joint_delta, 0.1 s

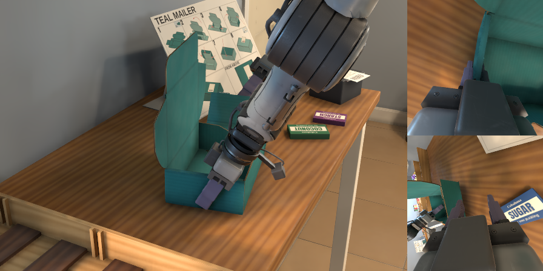R joints 32 61 -106 88 23 5 114, 354 -289 926, 54 52 -66, -6 -76 -65, 56. L joints 33 30 -100 85 1 -52 93, 384 112 875, 48 -4 -87, -8 -100 0, 14. Torso joints 782. Base. Camera 220 1016 1457, 17 -89 -43, -98 -18 0

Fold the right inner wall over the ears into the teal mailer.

R511471483513513464499500 L502495485495526501494496 B500500500
